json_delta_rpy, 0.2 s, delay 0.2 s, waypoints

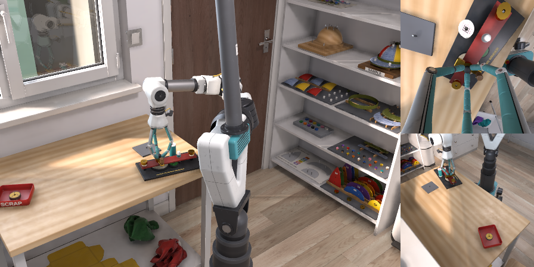R 435 -250 852, 1 1 -100, -74 67 0, 14, tips 0 -13 199, 12 7 199, -11 6 199. Base. Camera -378 1152 1854, 35 -80 -49, -91 -41 1

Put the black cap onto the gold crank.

{"arm": {"position": {"x": 0.0, "y": 0.0, "z": -4.0}, "rotation": {"roll": 0.3, "pitch": -0.1, "yaw": 0.0}, "grip": 0.00, "thumb": {"thumb_x": 0.0, "thumb_y": 5.4, "thumb_z": -1.1}, "index": {"index_x": -6.9, "index_y": -4.7, "index_z": -2.8}, "middle": {"middle_x": 7.0, "middle_y": -4.5, "middle_z": -2.8}}, "base": {"forward": 0.4, "left": 0.6, "turn_left": 0.0}}
